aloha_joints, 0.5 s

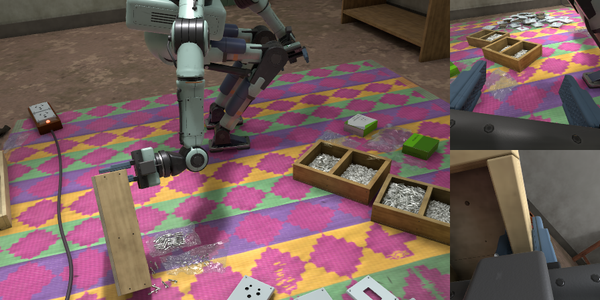R joints 91 100 13 44 66 -84 -73, -352 -623 287, -95 -29 8, -9 53 85, 20. L joints 32 109 18 16 28 95 18, 309 117 236, -10 -98 -14, -96 14 -26, 94. Torso joints 7. Camera -115 -1442 829, 6 85 -53, 99 -12 -8
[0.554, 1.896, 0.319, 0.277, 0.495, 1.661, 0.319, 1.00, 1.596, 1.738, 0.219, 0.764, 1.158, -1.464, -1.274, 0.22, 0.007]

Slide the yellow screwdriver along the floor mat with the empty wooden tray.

[0.559, 1.883, 0.317, 0.306, 0.494, 1.648, 0.313, 1.00, 1.631, 1.689, 0.223, 0.969, 1.126, -1.528, -1.142, 0.11, 0.006]
